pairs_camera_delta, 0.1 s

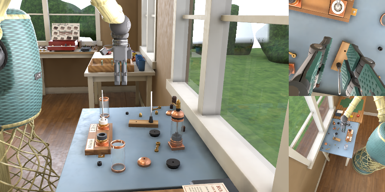R -102 -71 1129, -1 95 30, -3 -30 95, 28. Base. Camera 1310, 1 -95 -30

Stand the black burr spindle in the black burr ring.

position x=+50 y=-2 z=+18 rotation rx=+0.0 ry=+0.1 rz=-0.3 | base forward=+0 left=+0 turn_left=+0.0
